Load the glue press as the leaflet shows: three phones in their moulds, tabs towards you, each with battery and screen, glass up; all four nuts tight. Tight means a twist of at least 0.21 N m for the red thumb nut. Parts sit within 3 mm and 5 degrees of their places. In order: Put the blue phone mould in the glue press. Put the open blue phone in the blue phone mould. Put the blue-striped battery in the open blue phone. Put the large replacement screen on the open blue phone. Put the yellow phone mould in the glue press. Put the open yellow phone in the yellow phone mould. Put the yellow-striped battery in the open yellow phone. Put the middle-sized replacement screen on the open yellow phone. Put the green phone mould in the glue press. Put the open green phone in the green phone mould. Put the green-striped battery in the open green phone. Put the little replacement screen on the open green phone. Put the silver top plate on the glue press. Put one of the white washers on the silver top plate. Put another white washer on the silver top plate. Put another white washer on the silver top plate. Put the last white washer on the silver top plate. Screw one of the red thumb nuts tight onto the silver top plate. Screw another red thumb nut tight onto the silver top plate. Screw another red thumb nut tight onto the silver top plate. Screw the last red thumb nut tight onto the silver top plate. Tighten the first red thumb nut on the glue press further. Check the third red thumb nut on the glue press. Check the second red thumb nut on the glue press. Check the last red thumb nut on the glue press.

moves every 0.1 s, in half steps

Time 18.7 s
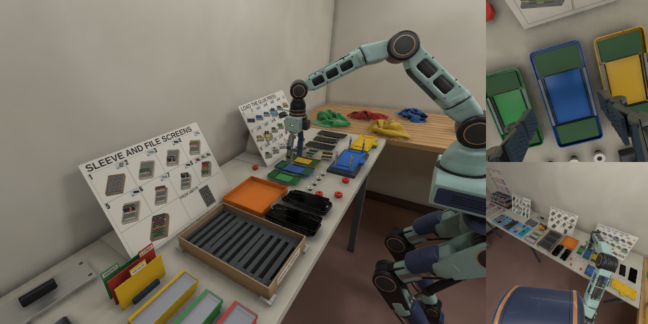C527 R548617502500600500558500581083e628514486

R498500501500500500500
hold
hold
R501516502
R501532502
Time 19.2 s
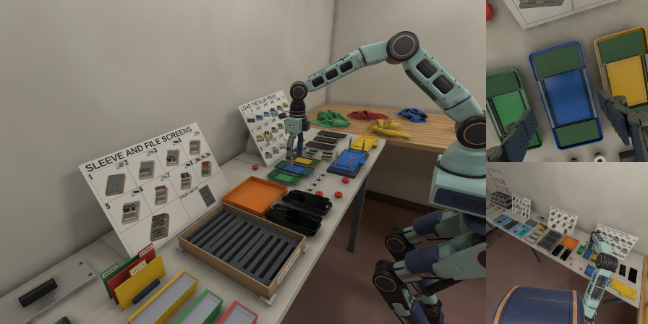C527 R548619502500600500558500581083e627514486

R501538502
R502536499
R500530500
R500520500e497510510
R500510500
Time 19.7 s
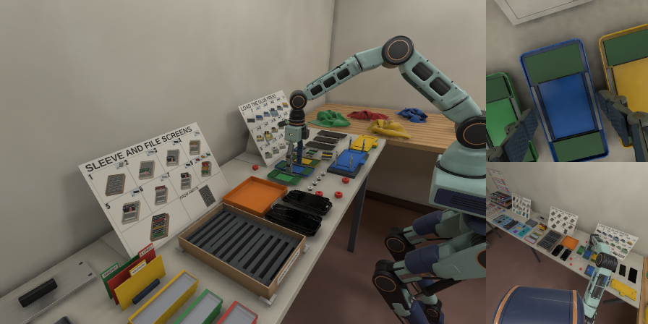C527 R548627502500600500558500581083e625518488

hold
hold
R500500500500500500490
hold
hold
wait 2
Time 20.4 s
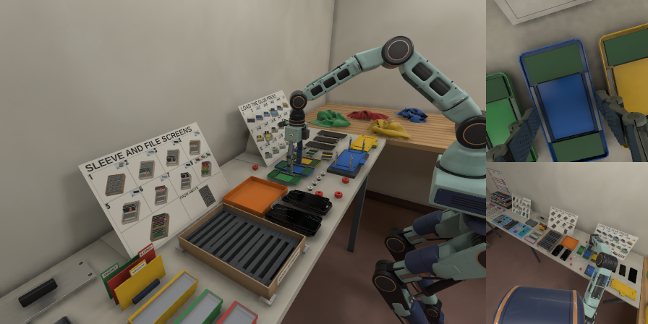C527 R548627502500600500558500581076e625518488

R500500500500500500495
hold
hold
R500482500
R500460500500502500500
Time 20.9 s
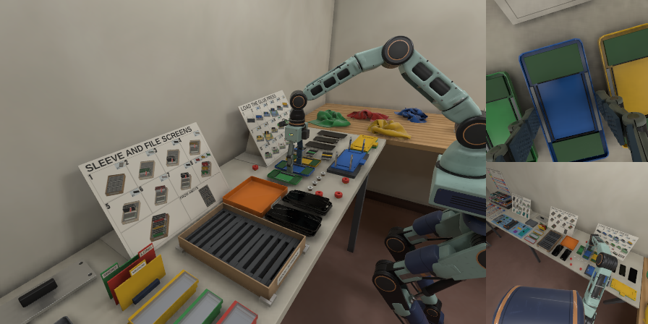C527 R548626502500600500558500581076e626517488

R500434500500514500500
R503414500500530500500
R515396503500546500500
R536398507499556498500
R573428512499558498500
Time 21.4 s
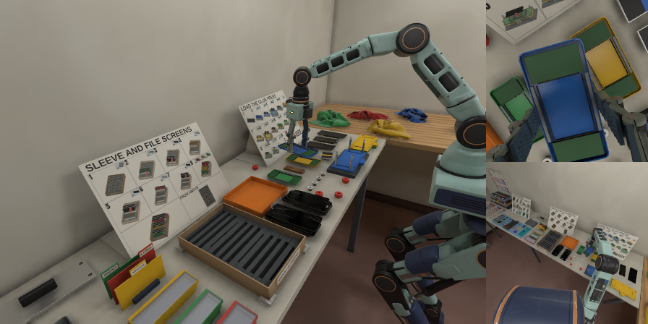C527 R552603503499600500582500558076e634507482

R606466518499558498500
R621488522499554498500
R623496523499552498500
R625500524500552497500
R625502524500552497500
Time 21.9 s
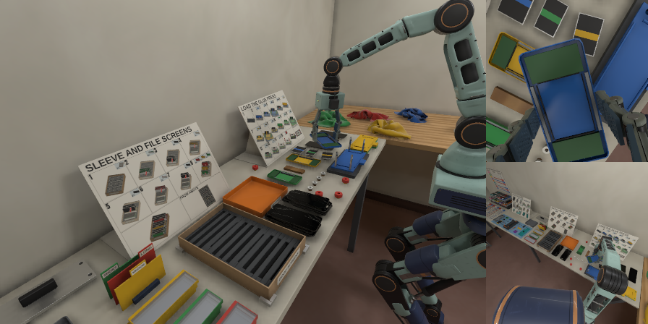C527 R584598508499600500600501509076e657493473

R624506522500552497500
R619516521499554498500
R588546515499556498500
R557578511499556498500
R527586505500544497500
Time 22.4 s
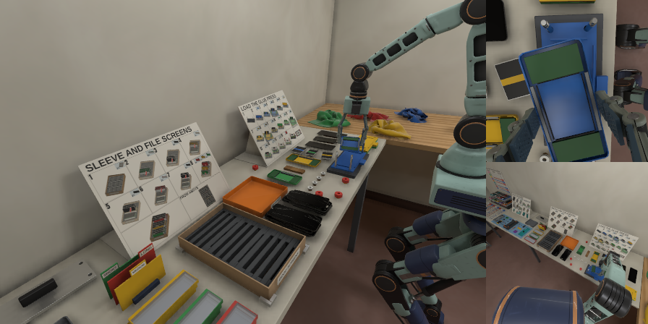C527 R611608512499600500590501457076e668489468

R508570501500530497500
R500550500500522500500
R498532501501514502500
R500514500
hold
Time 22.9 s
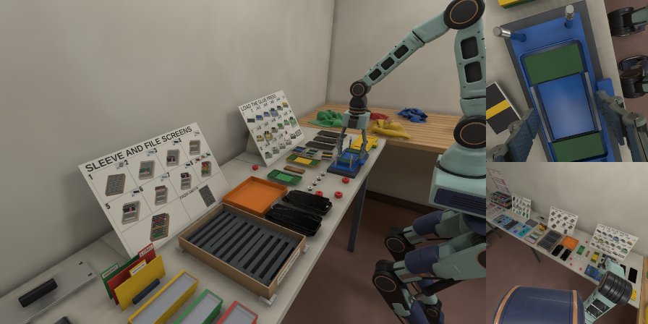C527 R611621513500600500581500441076e662491473

hold
hold
R500504500
R500510500502500499500
R501512502
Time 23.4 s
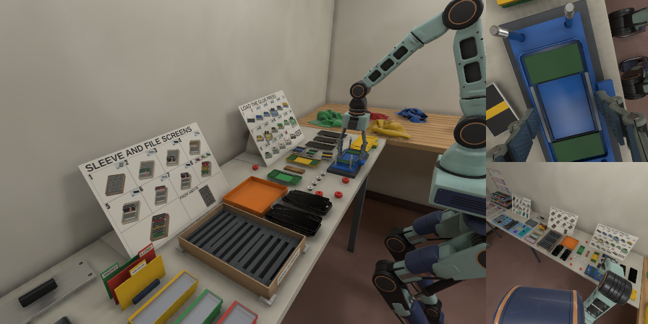C527 R612622513501600501581500441076e661491473

R500508500
hold
hold
R500502500501500502514
R500502500501500502509
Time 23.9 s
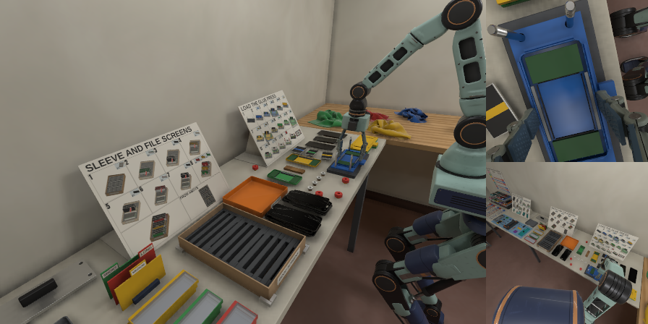C527 R612623513500600502581501442083e661491473

hold
hold
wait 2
R491486507500492500500
R480476516500482500500
R461478531499464498500
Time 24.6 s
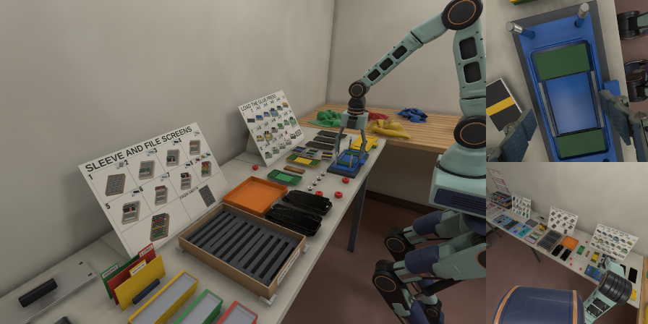C527 R609620514500600502585501447085e661491473

R442486546499446498500
R423492561499430498500e460530559
R412496569500420500500e454542571
R406500574500416500500e451552574
R404502573501414502500
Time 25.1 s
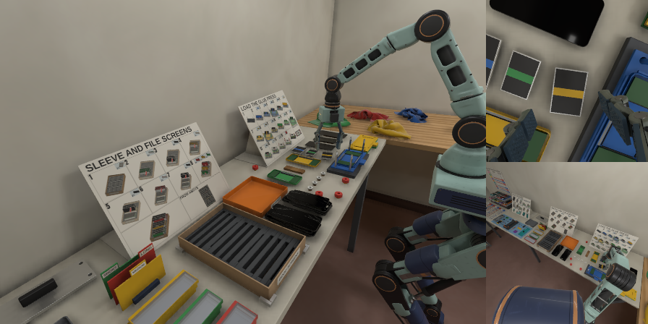C527 R588618531501600500599499511085e650501490

R407502573501416502500
R410500570501418502500
R421500562501428502500
R437500549501442502500
R455500533502460503500
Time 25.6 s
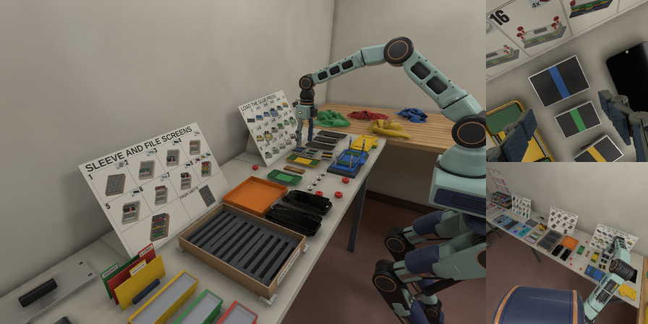C527 R566618549501600499568500573085e637520506

R472500522502474503500
R486498511501488502500
R495500504
R498500501501500502500
R500500500
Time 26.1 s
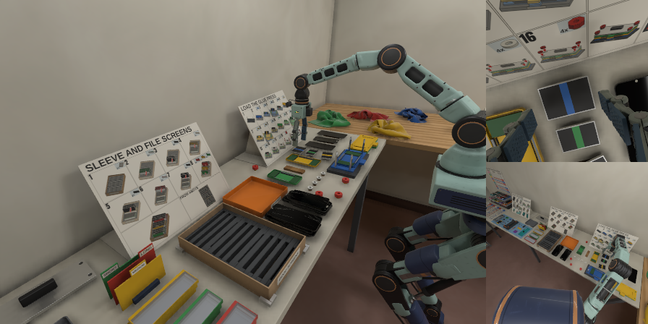C527 R562618552500600500558500581085e634524508

hold
R500502500
R500514500
R500530500
R500538500
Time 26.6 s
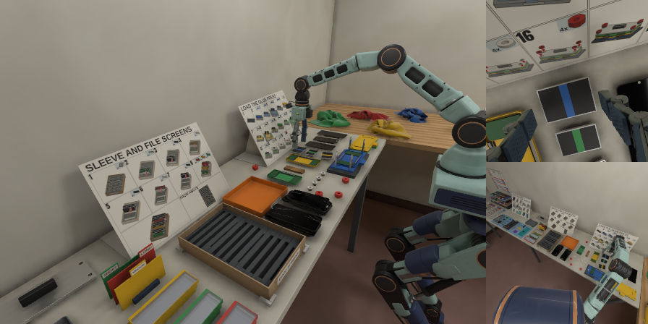C527 R562622552500600500559500581085e634525508

R500536500
R500530500
R500520500
R500508500
hold
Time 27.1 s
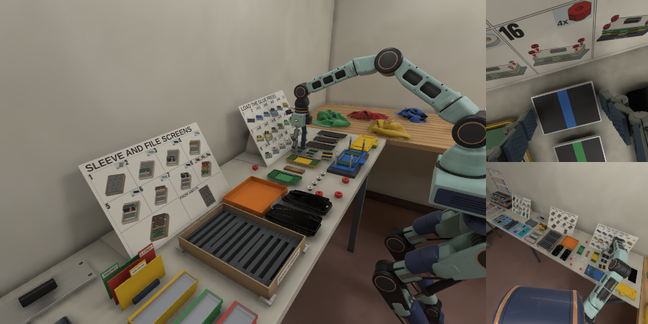C527 R562628552500600500559500581085e633528509

hold
R500500500500498500491
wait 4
R500500500500500500497
hold
hold
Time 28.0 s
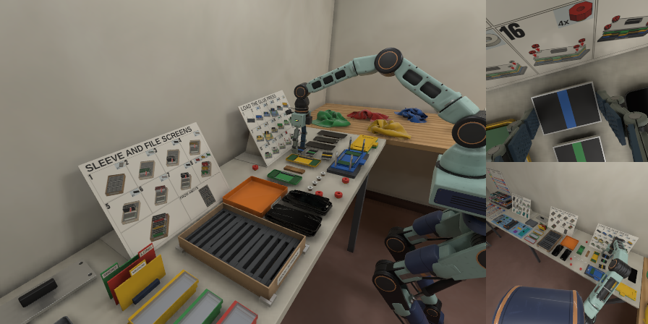C527 R562628552500600500558500582078e633528509

R500486500
R502468499
R513452490
R530450477
R555464457
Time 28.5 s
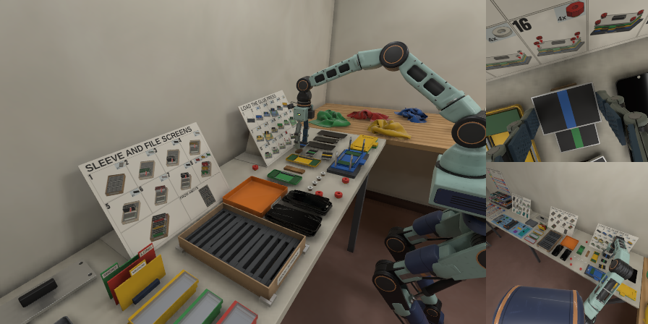C527 R564621550500600500558500582078e637521506

R579482438e565424466
R590492430
R591496428
R591500428
R591500428
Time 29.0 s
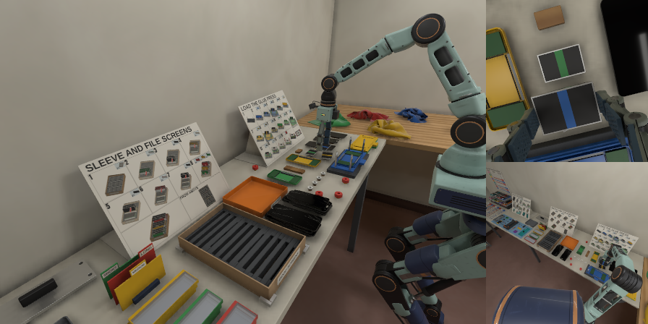C527 R589617531499600501558500582078e655501493

R586500432
R582504436
R569506446498502497500
R552508459
R533512474
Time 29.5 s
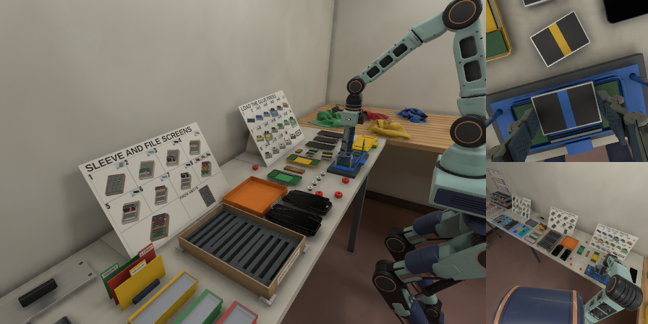C527 R609618515500600501559500581078e666492479

R519512485
R509508493
hold
hold
hold
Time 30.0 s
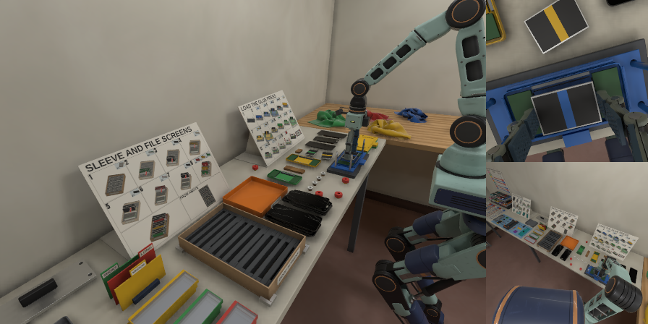C527 R612620513500600500559500581078e667491478

R498506501
R500512500500500503500
R501512502
R501508502
hold
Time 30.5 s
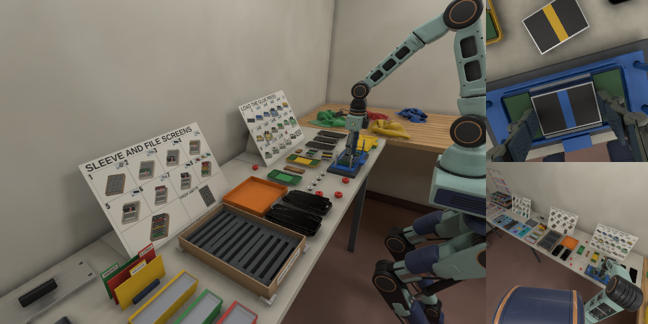C527 R612622513499600500559501581078e666492480

hold
hold
R500502500500500500508
hold
hold
hold
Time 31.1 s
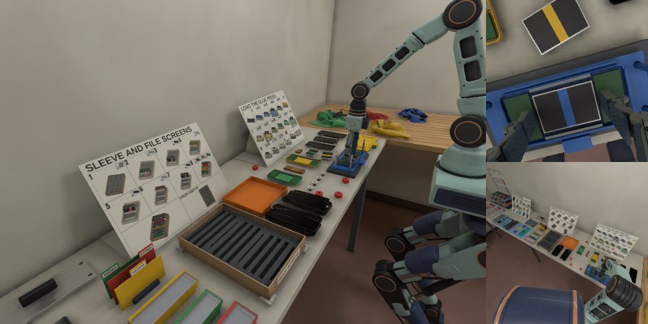C527 R612623513499600500559501581087e666492480

hold
hold
R500478500
R500454500
R502430509
R503418526500500500493
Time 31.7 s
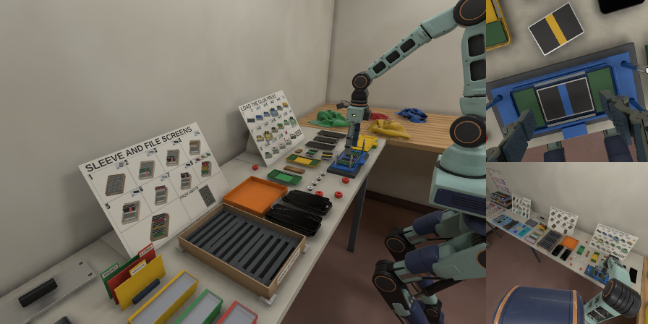C527 R612611515499600500559501581087e670490474

R505434565
R509464602
R511486624
R511496624
R511500624502502499500e491532579
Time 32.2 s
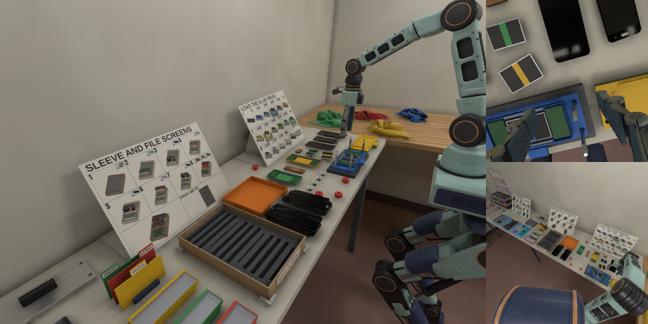C527 R614603543499600499559501581080e669493485

R511502624e492536580
R512502623e491540576
R511502621e488548575
R511502624
R511502624
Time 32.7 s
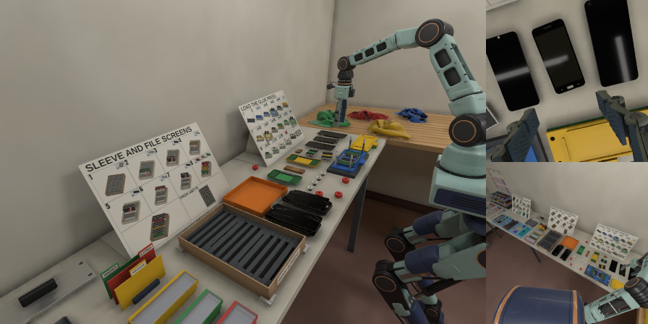C527 R618603577499600499559501581080e666506507

R511510621503502500500
R510524617
R507548593
R505564568
R501558537
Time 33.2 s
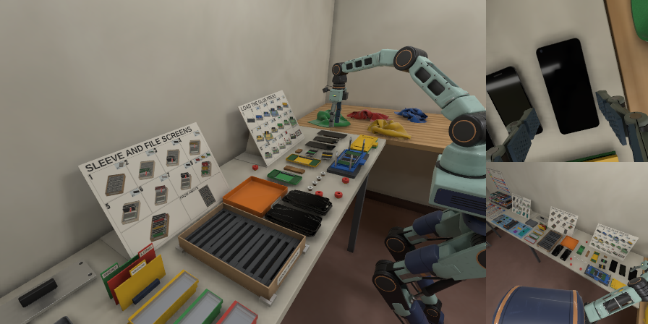C527 R620615603500600499560501580080e662528526

R499542511
R497520500
R499506498502502499500
hold
hold
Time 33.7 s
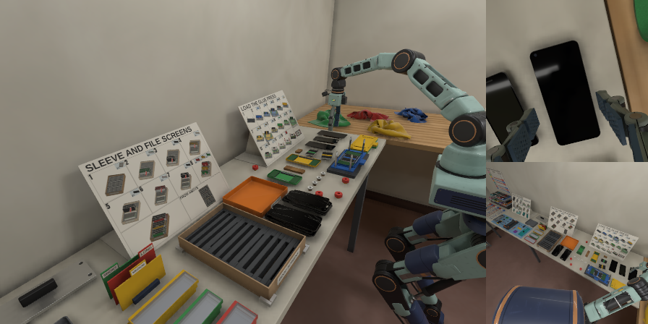C527 R620619603500600500561500580080e661530527

R500516503
R498530504
R497538502
R498536501
R498530501
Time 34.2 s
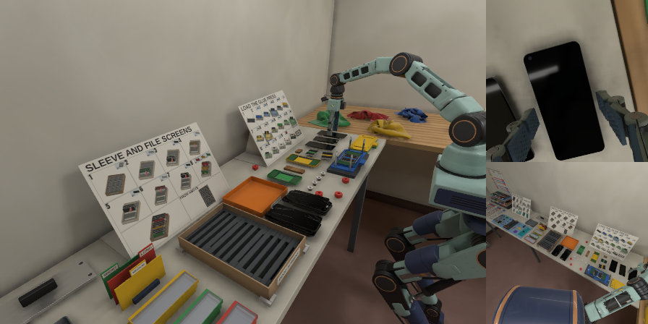C527 R620626604500600500561500580080e660533529

R500520500
R500510500
hold
hold
R500500500500498500489
hold
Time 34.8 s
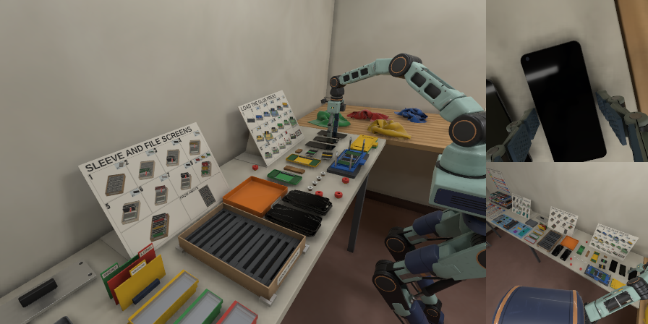C527 R620629604500600500560500580077e660534529

R500500500500500500500
hold
hold
R500500500500500500496
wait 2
R500482500
R500462500
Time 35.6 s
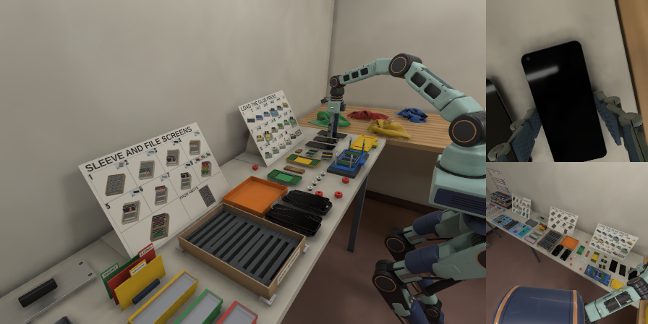C527 R620628604500600500560500580072e660534529

R500434500
R499416496500498500500
R498400481500492500500
R498404461500482500500
R494432428500464500500
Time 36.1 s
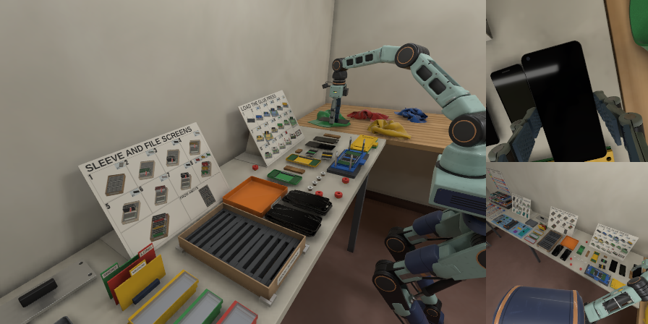C527 R619605600500600501554499584072e662523523

R491468398499448498500e534420440
R488490382499442498500
R490498383497442500500
R490500383497440500500
R491500382499440498500
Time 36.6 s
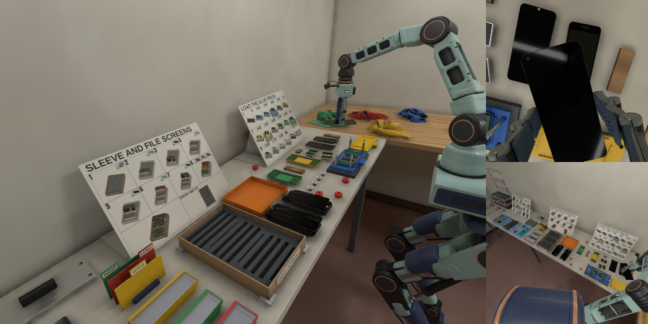C527 R616601569499600501503499600072e670503504

R491500382499442498500
R488500382497442500500
R490498383497440500500
R490498383499440498500
R488500382499442498500
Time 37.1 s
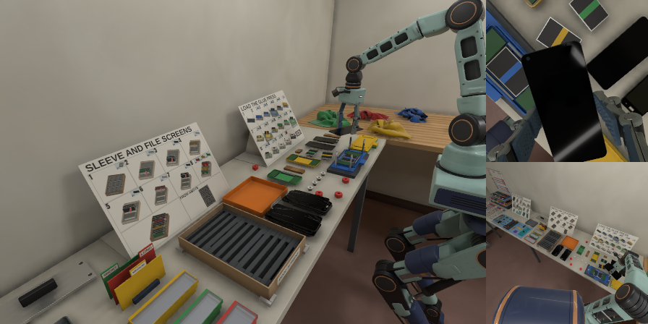C527 R614601536500600501448499586072e674492485

R489508386497444500500
R492534402497450500500
R493560427497462500500
R495570458498478501500
R498564484
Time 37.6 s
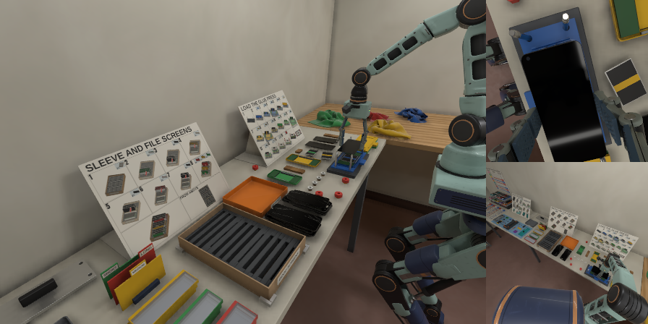C527 R612612513500600500419500558072e673490478

R499548496
R500532500500500500500
R500514500e498506517
hold
hold
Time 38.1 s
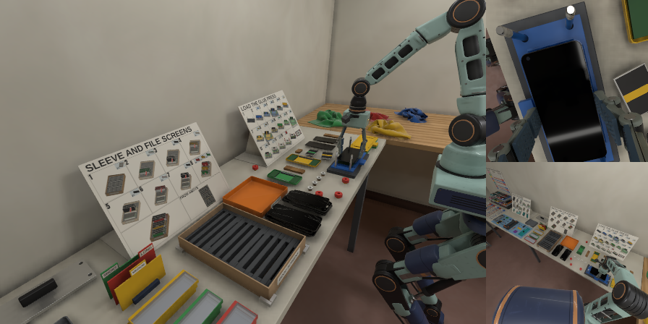C527 R612620513500600500419500558072e672492484

hold
R501506502
R501512502
R501512502
R500508500
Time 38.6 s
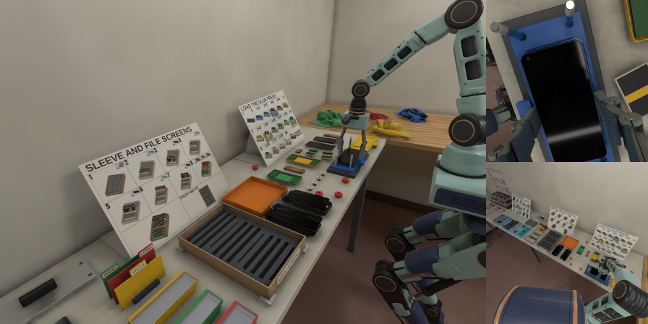C527 R612622513500600500419500558072e671493486

R500504500
R500502500
hold
hold
R500500500500500500514
R500500500500500500509
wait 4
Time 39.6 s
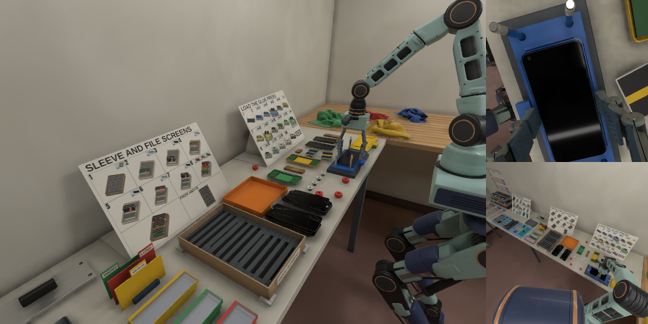C527 R612622513500600500419500558080e671493486

hold
hold
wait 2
R509494511
R520486525
R536486546
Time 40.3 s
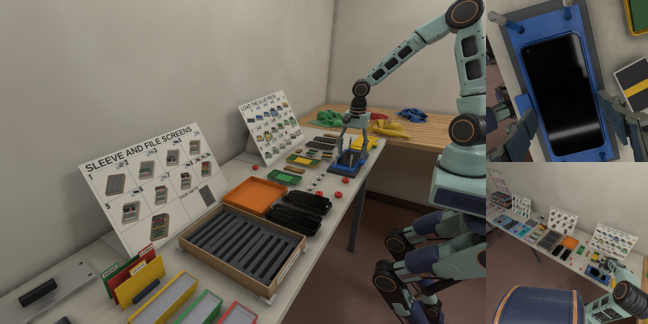C527 R614621516500600500419500558081e672492485

R549490563500502500500
R559494578
R566498588500502500540
R569500588500502500540
R569500588502500499540
